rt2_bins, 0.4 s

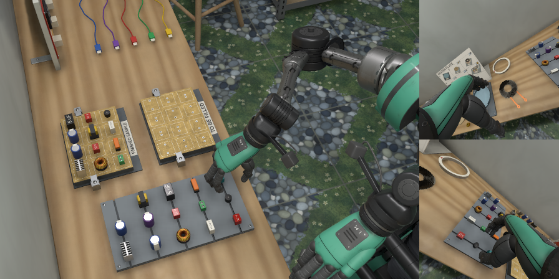R 486 -295 99, -1 1 -100, 98 -17 -1, 46, tips 15 16 124, 24 77 126, 7 78 125, -10 40 66, -21 39 59. L 491 10 277, 0 0 -100, -100 0 0, 96, tips 15 12 123, 21 -106 124, 4 -106 125, -13 -107 122, -28 -104 102. Base. Camera 832 210 1104, -29 -51 -81, -87 49 1

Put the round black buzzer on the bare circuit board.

0 128 127 104 128 128 126 203 128 139 126 128 121 127 128 122 126 128 128 127 128 128 127 128 128 128 128 128 128 0 128 128 128 128 128 128 128 128 128 128 128 128 128 128 128 128 128 128
